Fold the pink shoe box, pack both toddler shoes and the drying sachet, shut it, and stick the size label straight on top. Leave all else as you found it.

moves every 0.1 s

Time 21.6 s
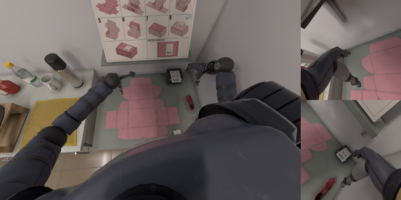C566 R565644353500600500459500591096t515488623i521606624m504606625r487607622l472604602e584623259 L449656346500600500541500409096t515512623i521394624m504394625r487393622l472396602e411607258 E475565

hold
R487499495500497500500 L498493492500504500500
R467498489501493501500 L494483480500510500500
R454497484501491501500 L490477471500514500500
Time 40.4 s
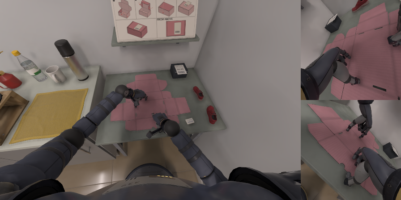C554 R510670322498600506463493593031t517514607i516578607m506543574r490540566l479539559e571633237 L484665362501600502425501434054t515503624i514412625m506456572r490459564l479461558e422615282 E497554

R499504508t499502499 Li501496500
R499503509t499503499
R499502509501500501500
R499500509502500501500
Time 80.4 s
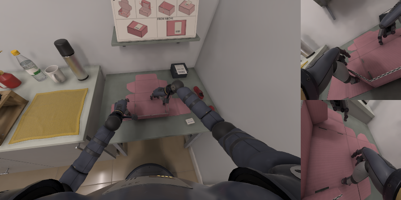C554 R513665365500600501412499548057t516496624i514593625m506544566r490542559l479541553e576614288 L465659347515591539510538408053t515500624i515407625m506456574r490460566l479461559e420631236 E497554

Rm500499503r500499502l500499502 L514502512494500499500
Ri501498500m500499503r500499503l500499503 L520502515491500498500t502497500
Rt500508501i501496500m500500502 L522503515490500498500
Rt499509501 L524504511489500499500t503500500
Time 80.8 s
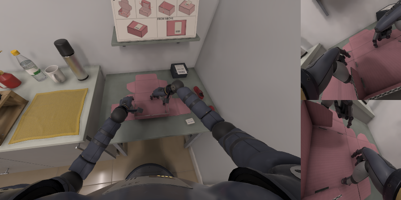C554 R513665365500600501412499548057t516496624i515593625m506543569r490541562l479540556e577614288 L473659351517595527511526404051t514498624i515407625m506456574r490460566l479461559e425631245 E497554

Rt499508501l500500499 L526506503489500501500e514498523
Rt499507501i500497501 L525508497489500502500e509496521
Rl501500500 L524508495489499503500t502501500e507496521
Rt499506501i500498501m500500501r500500501l501500501 L521508494490499504500t502502500e505496520
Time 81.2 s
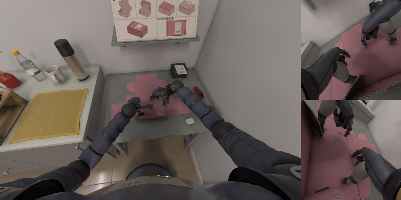C554 R513665365500600501412499548057t516496624i514593625m506544570r490541562l479540556e576614288 L484662348514598512511511401050t515497625i515407625m506456574r490460566l479461559e430630255 E497554

Rm500500502 L518508492491499504500e503495517
Rr500500501l500500502 L512507494494500503500t502503500e501496512
Rr500500501 L506504499497500501500e500498505
Rt500508501i501497500 Lt501504500
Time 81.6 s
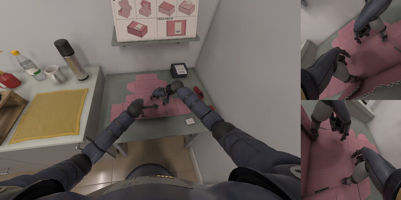C554 R513665365499600501412499548057t516496624i514593625m506544572r490540564l479540558e577615288 L488663345510599505511504401049t515496625i515407625m506456574r490460566l479461559e430629260 E497554

Rm500500499r500500499l500500499 L501503502t501506500
hold
Rt499507501 Lt501507499
Ri500498501 Lt501508498
Rt499506501r500500501 L499501510500504501500t500504499i500503500
Rm500500501l500500501 L498498524500511501500t500494500i500512501m500500498r500500499l500500499
